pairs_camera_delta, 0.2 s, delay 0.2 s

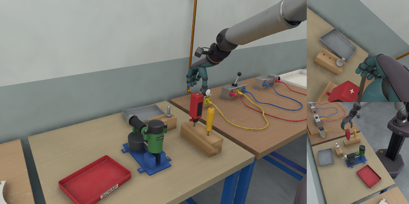R 178 -63 953, -2 91 42, -52 -37 77, 64, tips 15 8 125, 21 86 125, 4 87 126, -12 87 122, -27 89 109. Camera 1455, 2 -91 -42

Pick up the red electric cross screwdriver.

position x=-2 y=+30 z=+15 rotation rx=+0.0 ry=-0.9 rz=-0.5 grip=-21 thumb thumb_x=+1 thumb_y=+11 thumb_z=-1 index index_x=+0 index_y=-6 index_z=+0 middle middle_x=+0 middle_y=-3 middle_z=-1 ring ring_x=+0 ring_y=-5 ring_z=+0 little little_x=+0 little_y=-5 little_z=+0
